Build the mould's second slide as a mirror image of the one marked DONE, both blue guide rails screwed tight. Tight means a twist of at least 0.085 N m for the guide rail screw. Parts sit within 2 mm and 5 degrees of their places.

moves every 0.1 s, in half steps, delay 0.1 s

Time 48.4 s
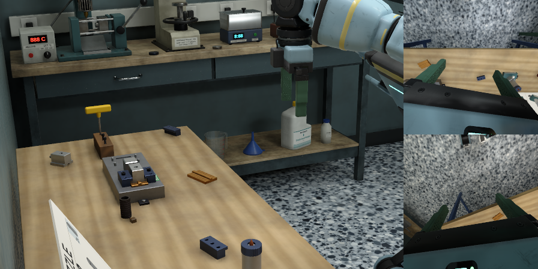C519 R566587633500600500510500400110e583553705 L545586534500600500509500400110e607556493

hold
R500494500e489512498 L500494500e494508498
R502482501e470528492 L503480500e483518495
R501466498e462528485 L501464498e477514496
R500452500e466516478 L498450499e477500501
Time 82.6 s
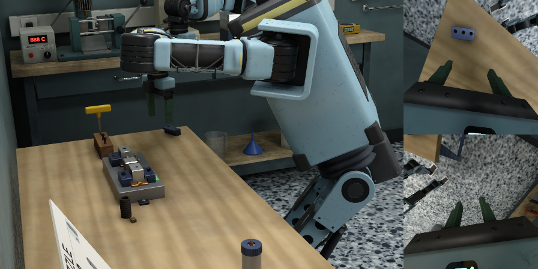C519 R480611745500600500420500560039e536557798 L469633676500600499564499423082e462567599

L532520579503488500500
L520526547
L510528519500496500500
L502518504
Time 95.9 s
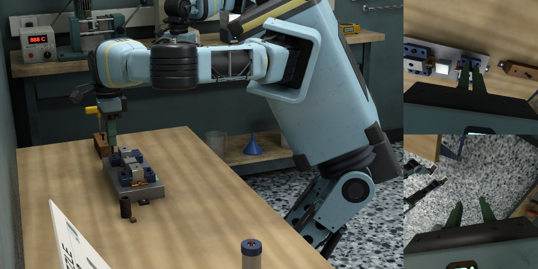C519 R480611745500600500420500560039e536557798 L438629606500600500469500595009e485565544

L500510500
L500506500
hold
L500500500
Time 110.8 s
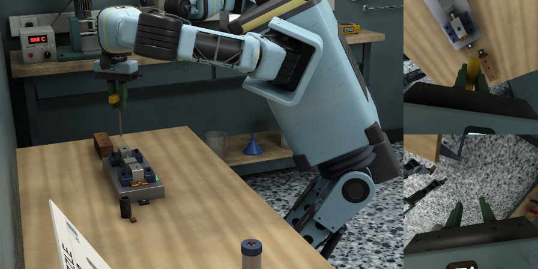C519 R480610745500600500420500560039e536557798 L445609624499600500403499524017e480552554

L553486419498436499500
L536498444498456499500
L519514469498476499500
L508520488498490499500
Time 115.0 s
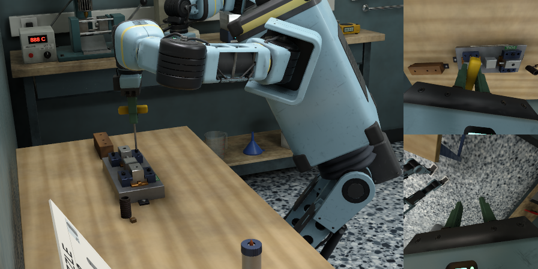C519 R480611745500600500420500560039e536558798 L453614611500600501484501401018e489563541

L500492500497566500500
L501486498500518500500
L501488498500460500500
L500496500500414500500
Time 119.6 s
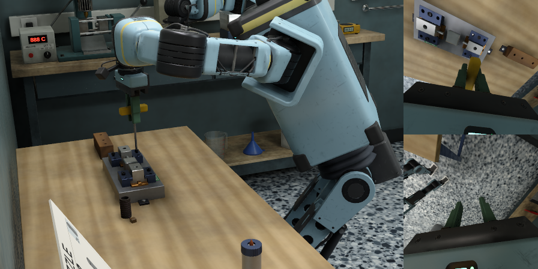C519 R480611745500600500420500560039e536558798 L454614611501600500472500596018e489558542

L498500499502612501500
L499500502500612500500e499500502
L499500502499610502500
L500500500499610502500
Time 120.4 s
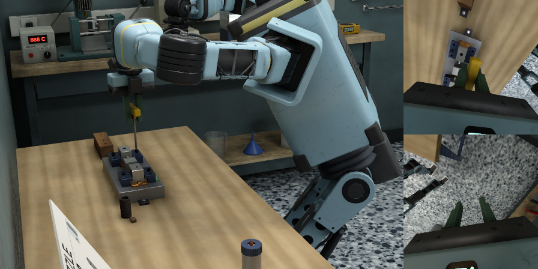C519 R480610745500600500420500560039e536557798 L453614611500600501598500521018e489560541

L500500500499612502500
L498500499500610500500e500502500
L498500499499612502500
L498500499499612502500
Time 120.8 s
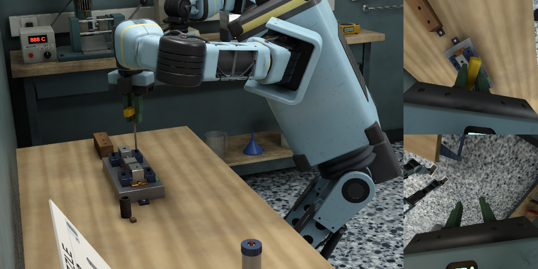C519 R480611745500600500420500560039e536557798 L453614611500600501582500443018e488561541

L500500500499610502500
L498500499499610502500e499502502
L498498499499612502500
L498498499499612502500
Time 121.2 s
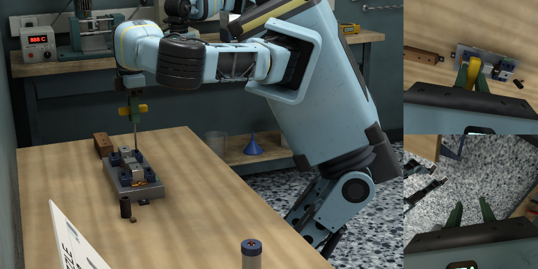C519 R480610745500600500420500560039e536557798 L454614611500600500514500401018e488563541

L500498500499602502500e500498503
L500492500499564502500
L500486500500518500500
L500488500500460500500
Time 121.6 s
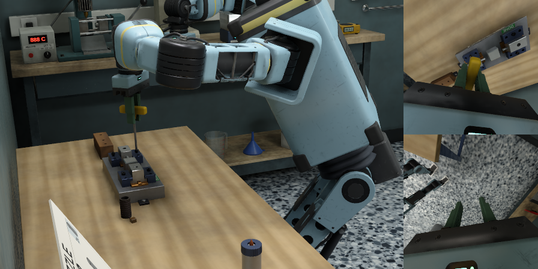C519 R480611745500600500420500560039e536557798 L453614611500600500457500410018e488562541

L500496500500414500500
L500500500500394500500
L500500500501390498500e502492501
L500500500501390498500
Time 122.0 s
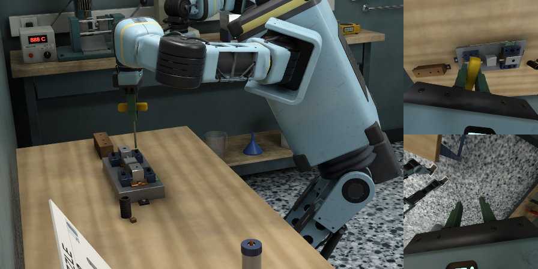C519 R480610745500600500420500560039e536557798 L453613611500600500516500401018e488562541

L500500500500390500500
L502502501500388500500e500492503
L502500501500388500500
L500498500502388501500
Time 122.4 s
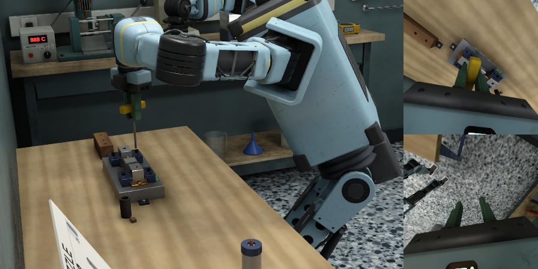C519 R480611745500600500420500560039e536558798 L453613611500600500583500445018e488560541

L500498500502390501500e503492500
L500500500501388498500
L499500502501390498500
L500500500500390500500
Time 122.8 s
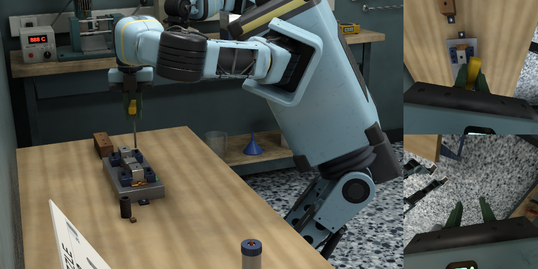C519 R480610745500600500420500560039e536558798 L453613611500600500597500523018e489559541

L500500500500388500500e502490501
L500500500500388500500
L500500500500390500500
L500500500500390500500
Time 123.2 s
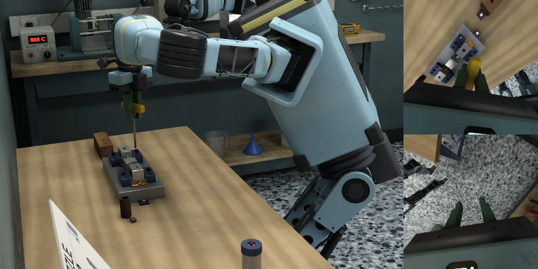C519 R480610745500600500420500560039e536558798 L453613611500600500549500587018e489558542

L500500500500388500500e502490501
L500500500500388500500
L500498500500390500500
L500500500501390498500e503492500
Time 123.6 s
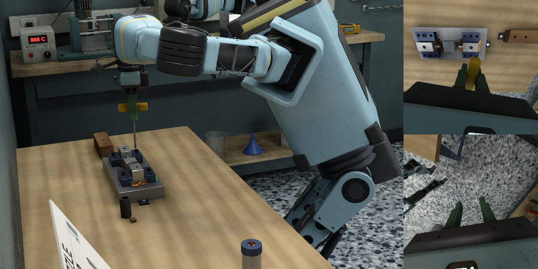C519 R480610745500600500420500560039e536557798 L453613611500600500470500596018e489557542

L500500500501388498500
L500500500500388500500
L500498500500390500500
L502500501500390500500e503490500
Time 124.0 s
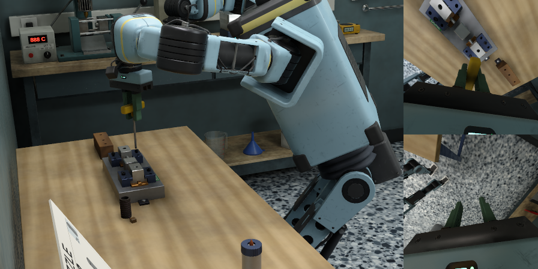C519 R480610745500600500420500560039e536557798 L453613611500600500410500544018e489556542

L500500500500396500500
L500500500500434500500
L500500500500474500500
hold
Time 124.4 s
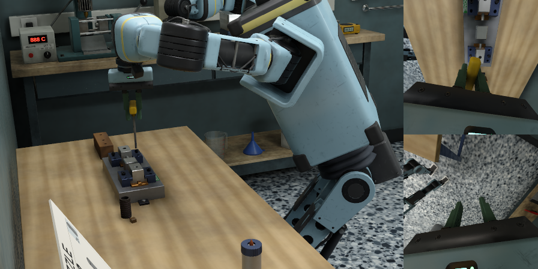C519 R480610745500600500420500560039e536557798 L453613611500600500401500486018e490554542

hold
hold
L500502500
L501504498
L501508498
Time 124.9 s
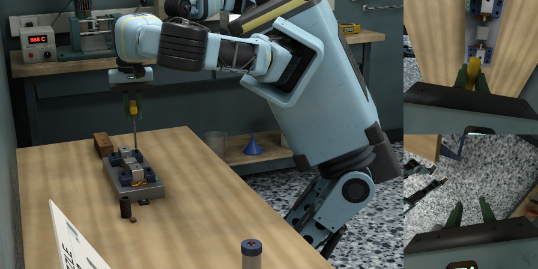C519 R480610745500600500420500560039e536557798 L454613611500600500401500485018e490555542

L500512500500508500500
L500508500500546500500
L500504500500586500500e499502502
L500502500500606500500
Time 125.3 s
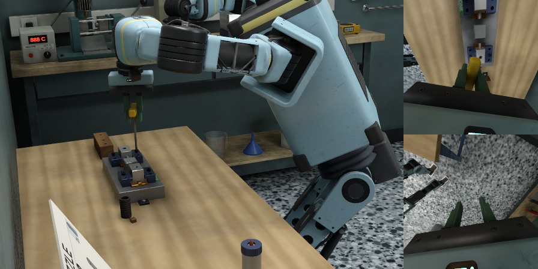C519 R480611745500600500420500560039e536557798 L454615611500600500402500517018e489556542

L500500500499610502500
L500500500499610502500e498508499
L498500499500610500500
L498500499500612500500e500500500
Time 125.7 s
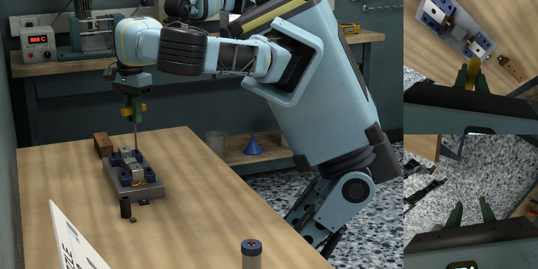C519 R480610745500600500420500560039e536557798 L454615611500600500445500583018e489557542

L498500499499612502500
L500500500499610502500
L500500500499610502500
L498500499502612501500e501504498
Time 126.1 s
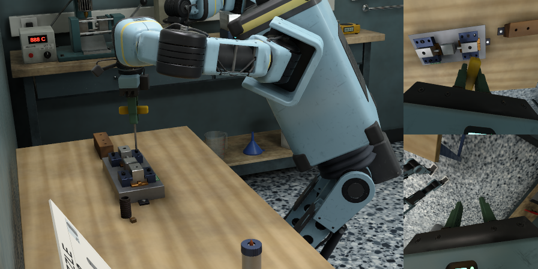C519 R480611745500600500420500560039e536557798 L454615611500600499523500597018e489558542

L498500499502612501500
L500500500499610502500
L500500500499610502500
L500500500500612500500e500502500
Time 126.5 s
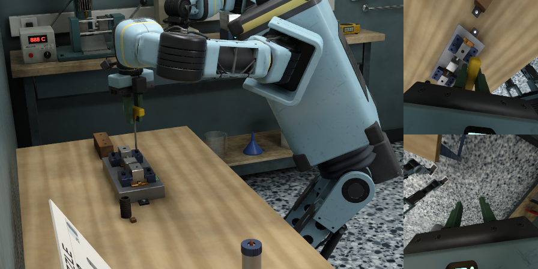C519 R480610745500600500420500560039e536557798 L454615611500600500587500549018e489560541

L498500499500612500500
L500500500500610500500
L500500500500610500500e500502500
L500500500499610502500
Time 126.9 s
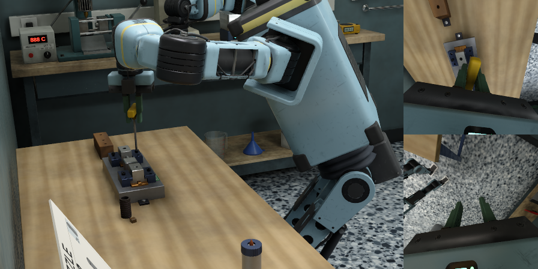C519 R480610745500600500420500560039e536557798 L454615611500600500595500470018e489560541

L500500500499610502500
L500500500500612500500
L498500499500612500500e500502500
L500500500500610500500
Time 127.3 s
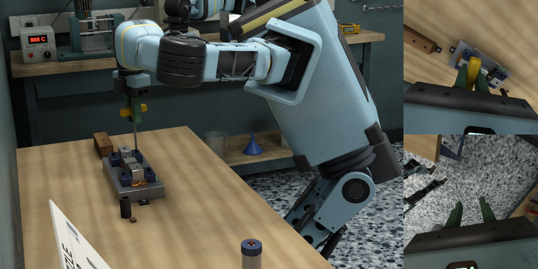C519 R480610745500600500420500560039e536557798 L454615611500600500543500410018e489562541

L500500500499610502500
L500500500497610500500e497500503
L500498500497604500500
L500492500500566500500
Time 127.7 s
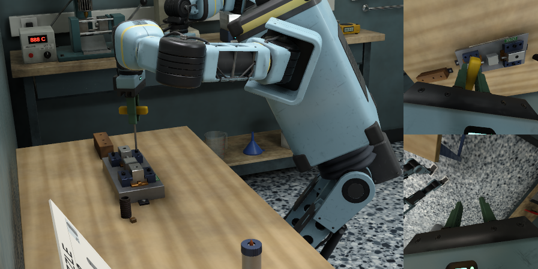C519 R480611745500600500420500560039e536558798 L454615611500600500466500406018e488562541

L498486499500518500500
L500490500500460500500
L502496501500414500500
L500500500500394500500e502490501
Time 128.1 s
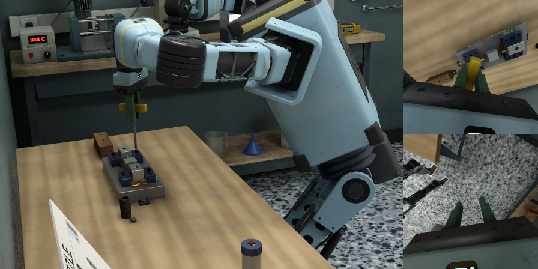C519 R480610745500600500420500560039e536558798 L454613611500600500486500401018e488562541

L500500500500390500500
L500500500501388498500
L500500500503390500500
L500500500502390501500e504492498
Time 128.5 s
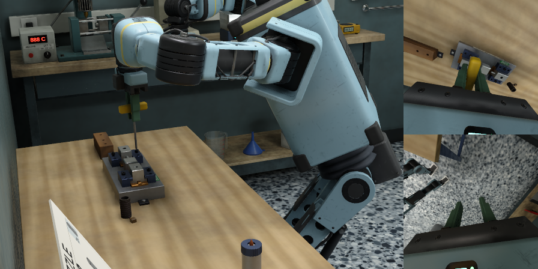C519 R480611745500600500420500560039e536557798 L453613611500600500563500422018e489561541

L502500501500390500500
L502498501500388500500
L500500500500388500500e500492503
L498500499500390500500
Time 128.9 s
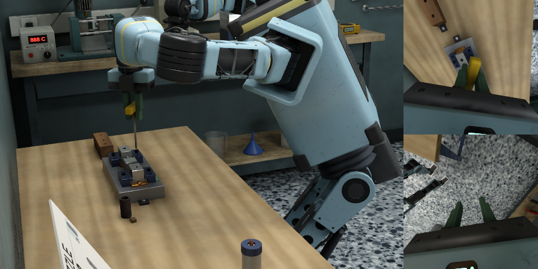C519 R480611745500600500420500560039e536558798 L454613611500600500600500493018e489559541

L500500500501390498500
L500500500501388498500
L500500500500388500500e502490501
L500500500500390500500
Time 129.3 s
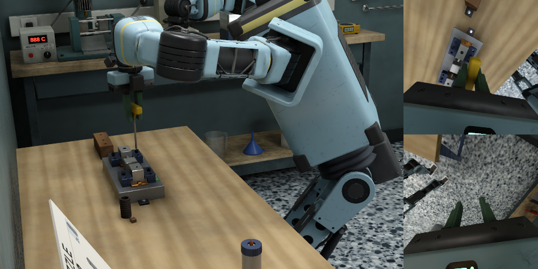C519 R480610745500600500420500560039e536557798 L454613611500600500573500568018e489558541

L500498500500390500500
L500500500500390500500e502492501
L500500500500388500500
L500500500500390500500
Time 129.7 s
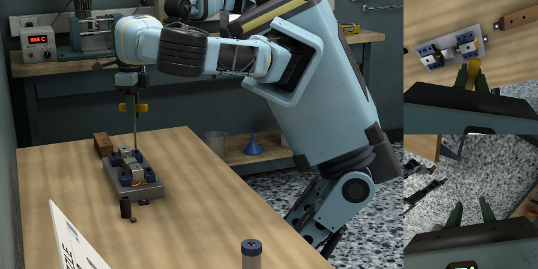C519 R480611745500600500420500560039e536558798 L453613611500600500501500600018e489557542

L500500500500390500500e500492503
L500500500500390500500
L502500501500388500500
L502500501501388498500e502492501
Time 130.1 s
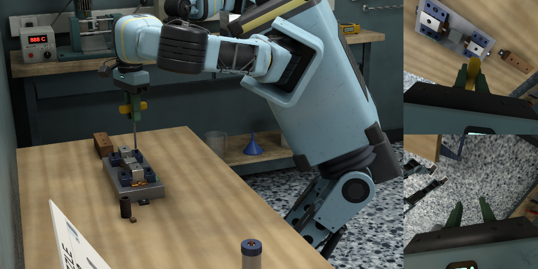C519 R480610745500600500420500560039e536557798 L454613611500600500427500569018e489556542

L500500500501390498500
L498498499500390500500
L500500500500396500500e502492501
L500500500500434500500
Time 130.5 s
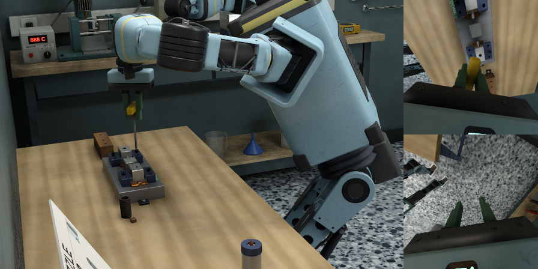C519 R480610745500600500420500560039e536557798 L454613611500600500400500496018e490554542

L500500500500476500500
L500500500
L500500500500500500500
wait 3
L500504500
L500508500
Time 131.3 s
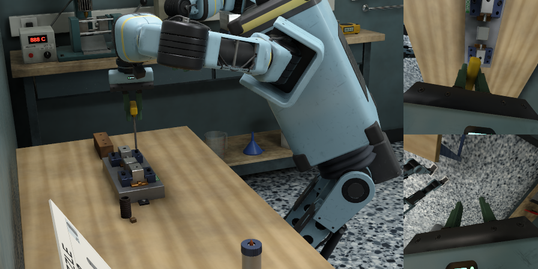C519 R480610745500600500420500560039e536557798 L454613611500600500401500485018e490554542

L500510500500506500500
L500508500500544500500
L500504500500586500500
L500500500500608500500e500502500
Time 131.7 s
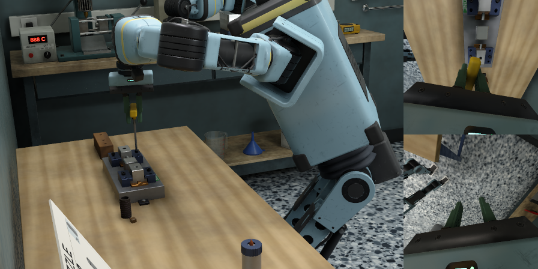C519 R480610745500600500420500560039e536557798 L454615611500600500400500507018e489555542

L498500499500612500500
L500500500499610502500
L500500500499610502500
L498500499499612502500e500506497
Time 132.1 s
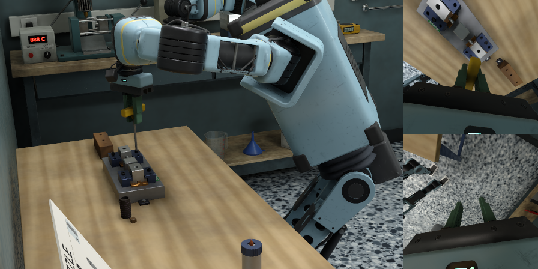C519 R480610745500600500420500560039e536558798 L454615611500600500437500577018e489557542

L498500499500612500500
L498500499500610500500e500500500
L498500499500610503500
L500500500500610503500
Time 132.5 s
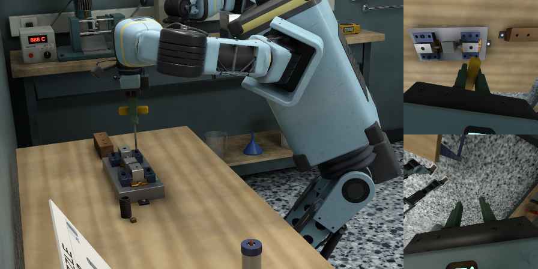C519 R480610745500600500420500560039e536557798 L454615611501600500513500599018e489557541

L500500500499612502500
L500500500499612502500e499502502
L498500499500612500500
L498500499500612500500
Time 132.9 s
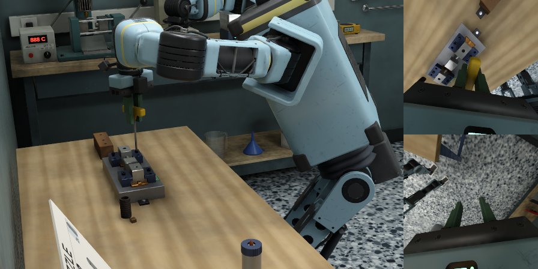C519 R480610745500600500420500560039e536557798 L454615611500600500581500558018e489559541

L498500499499610502500e500502500
L500500500499610502500
L500500500499612502500
L500500500499612502500
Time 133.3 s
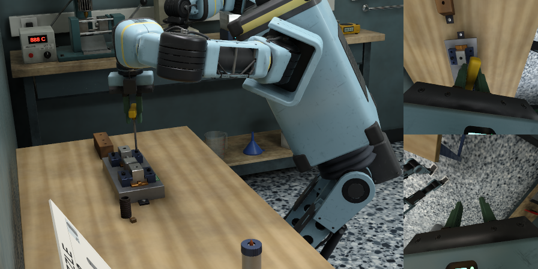C519 R480611745500600500420500560039e536558798 L454615611500600500598500481018e489560541

L498500499500612500500e500502500
L498500499498612499500
L500500500497610500500
L500500500499610502500e497502503
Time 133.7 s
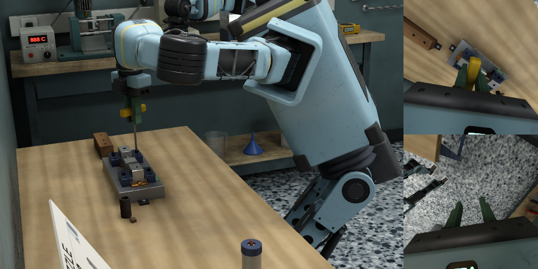C519 R480610745500600500420500560039e536558798 L453615611500600500552500415018e488561541

L500500500499612502500
L500500497499612502500
L498498499499604502500
L498492499498564499500e499498502
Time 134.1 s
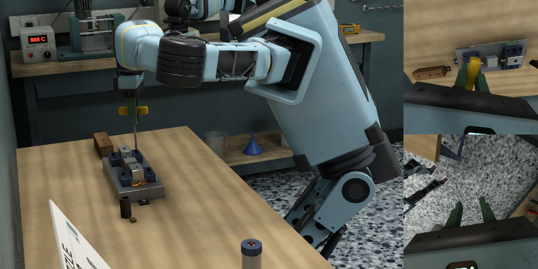C519 R480610745500600500420500560039e536557798 L454615611500600500474500403018e488563541

L500486500498516499500e499486504
L500488500499458502500
L502496501500414500500
L500502500501394498500
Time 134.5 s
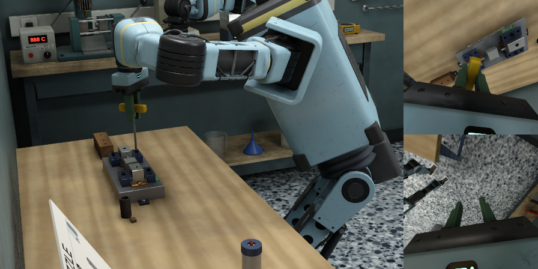C519 R480610745500600500420500560039e536557798 L453613611500600500477500403018e488561541

L500502500500392500500e502492501
L500500500500390500500
L502498501502390501500
L500498500502388501500e503492500
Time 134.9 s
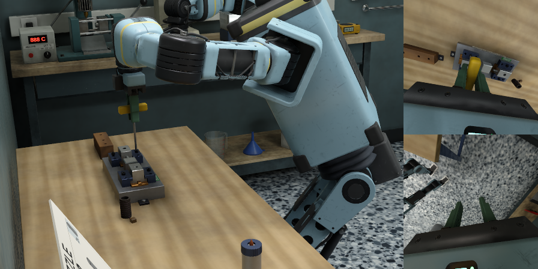C519 R480610745500600500420500560039e536558798 L453613611500600500554500416018e489560541

L500500500500388500500
L500498500501390498500
L500500500501390498500
L500500500500390500500e502490501
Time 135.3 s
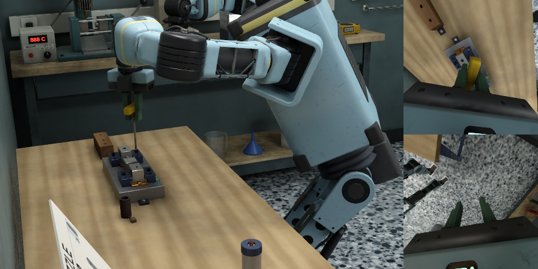C519 R480611745500600500420500560039e536558798 L454613611500600500598500482018e489559541

L500500500500390500500
L500500500500388500500
L500502500500388500500e502492501
L500500500500390500500
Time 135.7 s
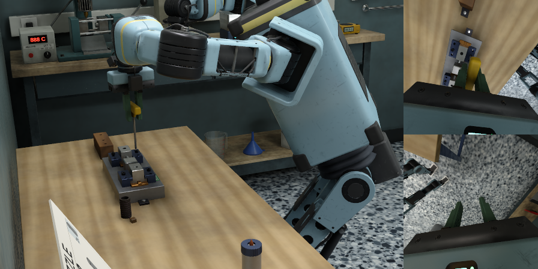C519 R480611745500600500420500560039e536557798 L454613611500600500580500560018e489558541

L500498500500390500500
L500498500500388500500
L500500500500388500500e502492501
L500500500500388500500
